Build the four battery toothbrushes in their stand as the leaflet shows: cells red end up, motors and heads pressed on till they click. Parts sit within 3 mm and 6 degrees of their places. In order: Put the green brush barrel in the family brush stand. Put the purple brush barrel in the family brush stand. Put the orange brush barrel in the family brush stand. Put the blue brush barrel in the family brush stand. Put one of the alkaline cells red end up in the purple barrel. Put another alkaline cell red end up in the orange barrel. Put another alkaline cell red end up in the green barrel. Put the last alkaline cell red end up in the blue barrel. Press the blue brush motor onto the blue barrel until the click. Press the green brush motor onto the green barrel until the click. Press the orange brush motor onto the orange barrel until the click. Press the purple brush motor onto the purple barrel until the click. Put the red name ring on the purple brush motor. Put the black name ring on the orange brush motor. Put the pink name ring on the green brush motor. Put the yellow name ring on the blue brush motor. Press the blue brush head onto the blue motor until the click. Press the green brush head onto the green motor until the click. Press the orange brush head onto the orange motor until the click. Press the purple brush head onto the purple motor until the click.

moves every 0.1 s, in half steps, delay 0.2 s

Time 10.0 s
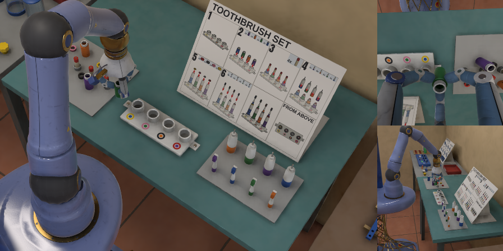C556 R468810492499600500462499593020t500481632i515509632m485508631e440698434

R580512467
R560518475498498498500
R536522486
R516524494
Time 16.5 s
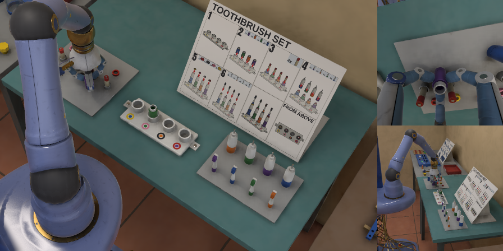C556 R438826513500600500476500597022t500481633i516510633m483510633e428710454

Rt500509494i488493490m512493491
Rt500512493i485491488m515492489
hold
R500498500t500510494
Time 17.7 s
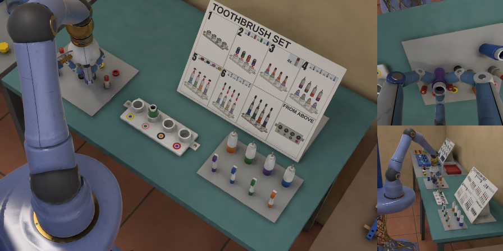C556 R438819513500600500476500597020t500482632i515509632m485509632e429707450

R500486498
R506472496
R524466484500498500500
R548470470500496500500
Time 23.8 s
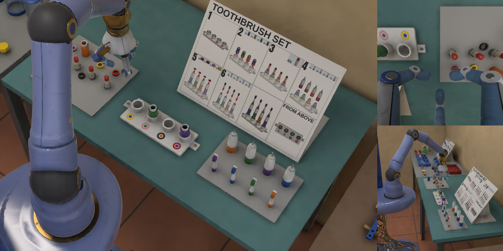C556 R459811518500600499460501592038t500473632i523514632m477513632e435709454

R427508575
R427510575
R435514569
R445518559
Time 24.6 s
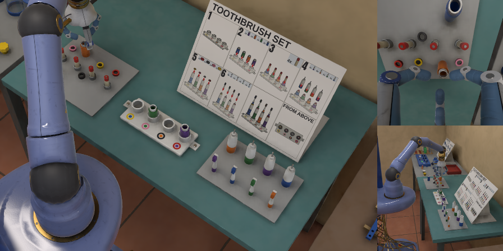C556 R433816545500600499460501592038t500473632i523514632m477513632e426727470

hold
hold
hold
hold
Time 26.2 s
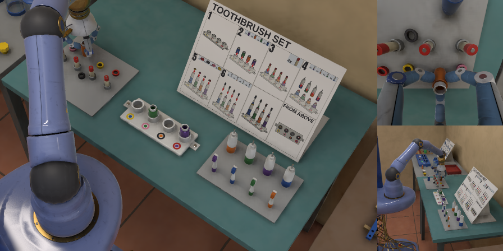C556 R433826546500600500460500592022t500481633i516509633m484509632e427730472

Rt500510494i486492490
R500498500m515492490
R500490500
R500480500
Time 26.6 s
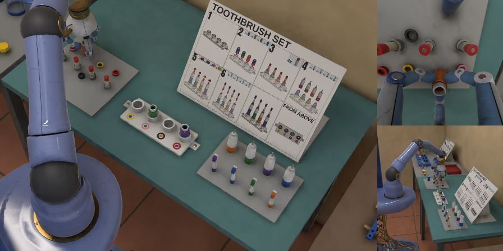C556 R433826546500600500460500592020t500482632i515509631m484509631e427730472

R500470500
R500464500
R500474500
R500488500
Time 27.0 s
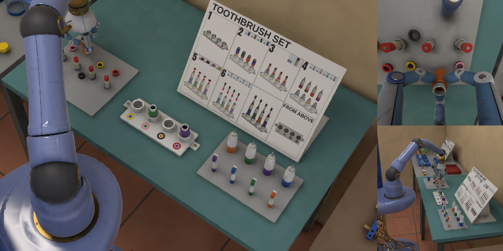C556 R433820546500600500460500592020t500482632i515509631m484509631e427728471

hold
hold
R504486494
R514474484e498480484
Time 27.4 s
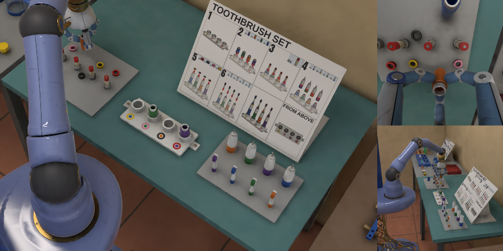C556 R433819546500600500460500592020t500482632i515509631m484509631e427727470

R534466464
R553466441
R567470427
R573478421
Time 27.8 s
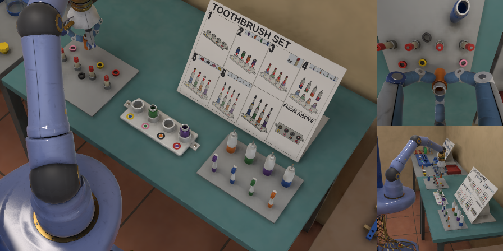C556 R439813539500600500460499592020t500482632i515509631m484509631e429719464

R575484417
R575486417
R577488417
R577490417
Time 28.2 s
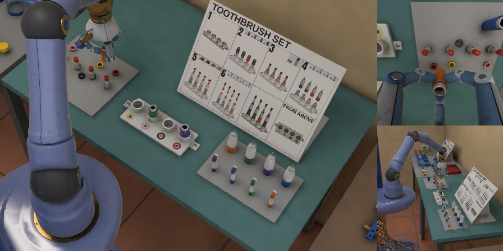C556 R455809521500600501460499592020t500482632i515509631m484509631e435708452

R575494417
R575496417e520476460
R577498417
R575498419
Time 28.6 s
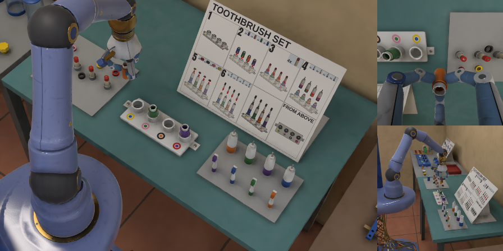C556 R471808504500600501460499592020t500482632i515509631m484509631e441702442

R575502419
R575504419
R571508421
R563514431
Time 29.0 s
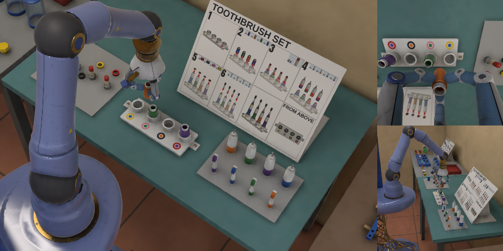C556 R488808486500600500460499592020t500482632i515509631m484509631e446699435

R546522452
R524528474
R510534490i487491491
R502534496
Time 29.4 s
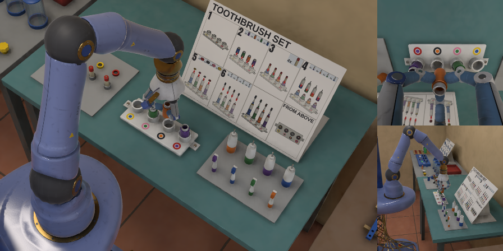C556 R497813475499600500460500592020t500482632i515509631m484509631e451699434

R500524500
hold
hold
hold
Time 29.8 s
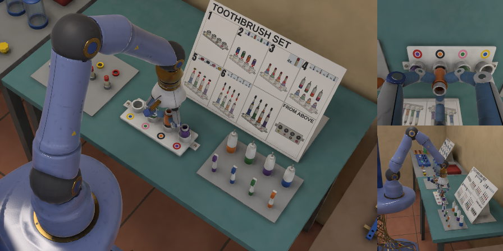C556 R498818475500600500460500592020t500482632i515508632m484509631e453700436

R500502500
R500506500
R500510500
R500514500
R500520500
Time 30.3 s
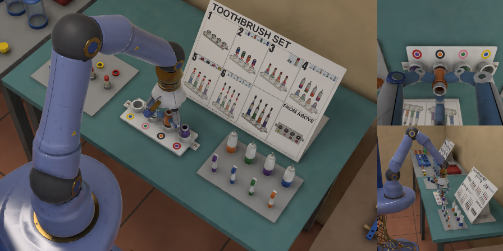C556 R498819475500600500460500592020t500482632i515508632m484509631e453701437

R500526500t500507495i490494493m511494492
R500524500t500503499i496498498m504498498e502510518
R500518500t500499500i501500500m499500500
Rt500498500i501501500m499501500
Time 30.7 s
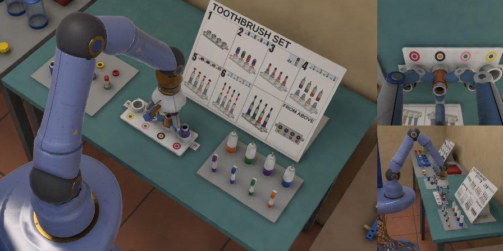C556 R498824475500600500460500592020t500482632i515508632m484509631e454703440

Rt500498500i502501500m499501500
Rt500498500i502501500m498501500
R500500500t500495500i505503500m495503500
Rt500494500i506504500m494503500
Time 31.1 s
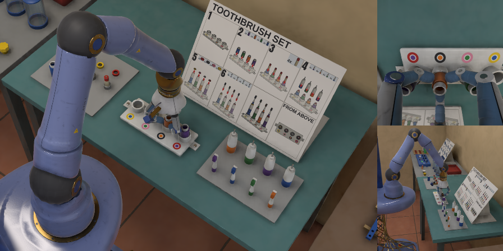C556 R498825475500600500460500592025t500479632i518509632m482510632e454703441

hold
Rm498502501
R500498500t500499501
R500482500
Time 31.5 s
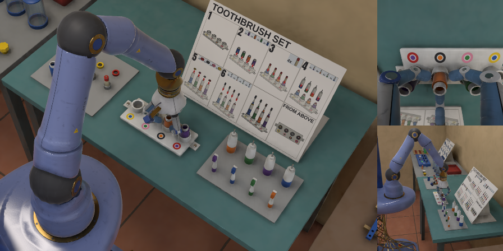C556 R498825475500600500460500592037t500474632i523513632m477513632e454703441

R500466500
R496458502
R490460506
R472466518
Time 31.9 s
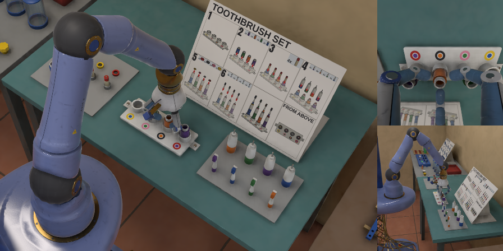C556 R497819475500600500460500592038t500473633i524513632m477514633e452701438

R448472531
R424480541
R413484549
R409488553
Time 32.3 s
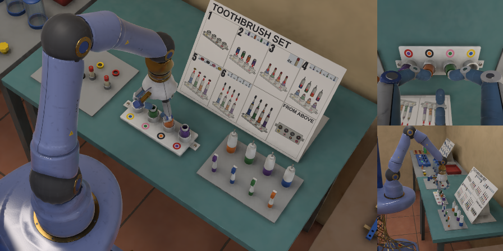C556 R487813481500600500460500592038t500473633i524513632m477514633e446698434

R409492553
R409494553
R407496553
R407496553
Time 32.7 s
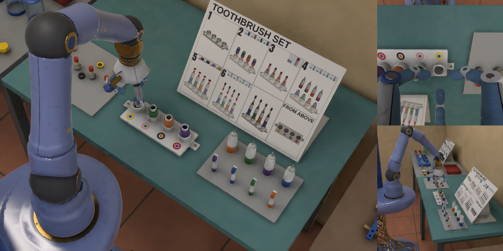C556 R468811492500600500460501592038t500473633i524513632m477514633e440698435

R407498553e462510522
R407500553
R407502553
R407502553
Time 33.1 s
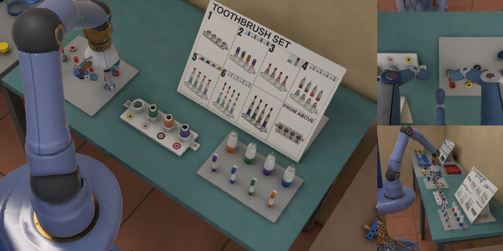C556 R447811504500600499460501592038t500473633i524513632m477514633e432700440

R407504553
R409508551
R411510551
R416514547
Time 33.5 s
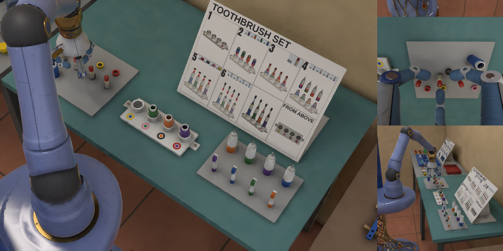C556 R427812515500600499460501592038t500473633i524513632m477514633e425705447

R428518541
R454522526
R480520512
R496512502
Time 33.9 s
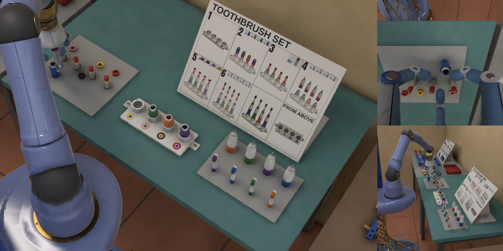C556 R412815524500600499460501592038t500473633i524513632m477514633e418712454

hold
hold
hold
hold
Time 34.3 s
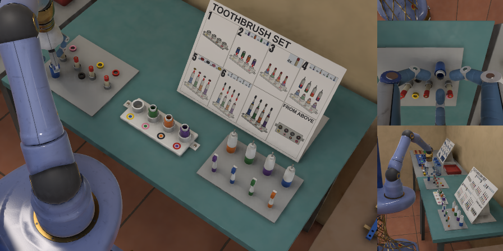C556 R412817524500600500460500592038t500473633i524513632m477514633e418712455

R500508502
R500520502
R500530502
R500534500t500504500i498499501m502498500
R498532500t500506500i496498501m504497500
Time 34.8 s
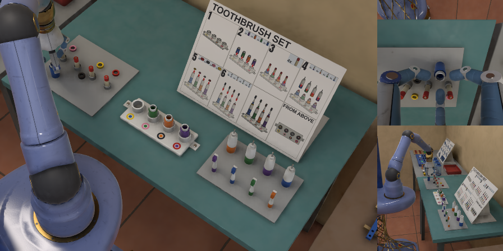C556 R412820524500600500460500592038t500473633i524513632m477514633e418714457

R498526500i496498500m504497500
R500514498t500504500i495497500m505497500
Ri495497500m505498500
Rt500503500i495497500m505498500
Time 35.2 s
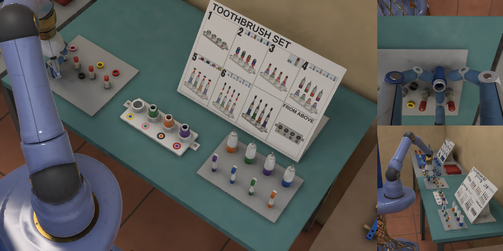C556 R412826524500600500460500592029t500479633i520511633m480511633e417716459

Rt500503500i495497500m505497500
Rt500500499i498499499m501499499
R500500500t500504497i493496495m507496495
Rt500508494i487493490m512493490
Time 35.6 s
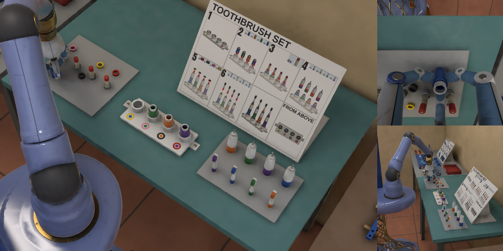C556 R412826524500600500460500592022t500481634i516509634m484509634e417716459

Rt500511493i484491488m516491488
Rt500511493
R500498500m515492490
R500490500
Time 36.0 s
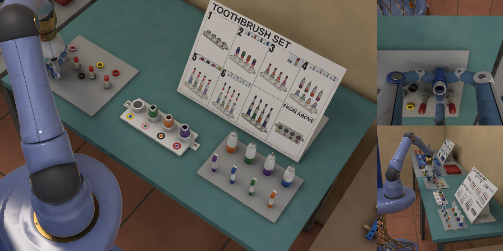C556 R412826524500600500460500592020t500481632i515508632m485508632e417716459

R500480500e492494492
R500470500e494490488
R500464500
R502474500
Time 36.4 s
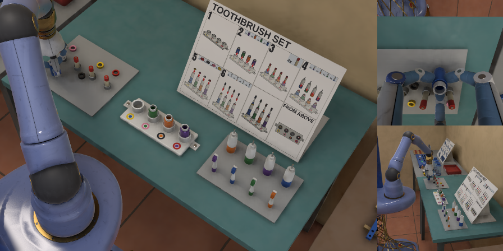C556 R411822524500600500460500592020t500481632i515508632m485508632e416715457

hold
hold
hold
R510486494
R526474486
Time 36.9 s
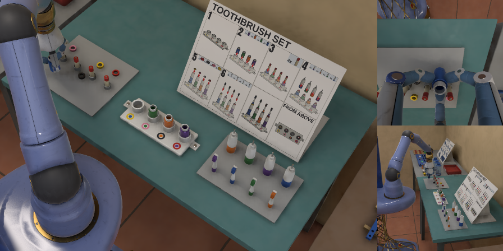C556 R412819524500600500460500592020t500481632i515508632m485508632e417713456

R554468471
R580472461
R596478453
R599484449
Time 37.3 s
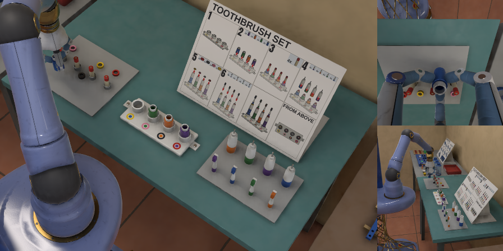C556 R420814520500600500460499592020t500481632i515508632m485508632e422708450

R599488449
R601492449
R601496449
R599500449
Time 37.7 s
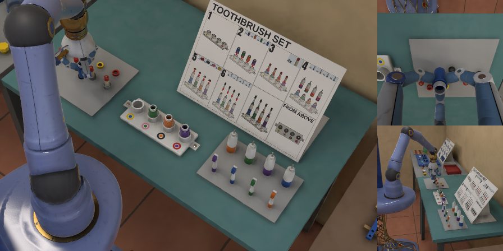C556 R441811509499600501460499592020t500481632i515508632m485508632e432702443

R599504449
R597508451e526496490
R588514455
R572520463
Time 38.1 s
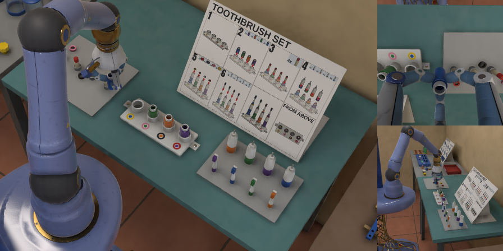C556 R463812498499600500460499592020t500481632i515508632m485508632e439700439

R544524478
R518524492
R502516500
hold
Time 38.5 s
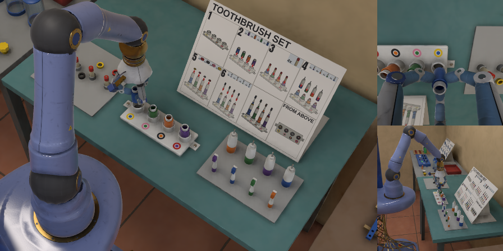C556 R475816492499600500460500592020t500481632i515508632m485508632e443701440

hold
hold
R502504500
R502510500
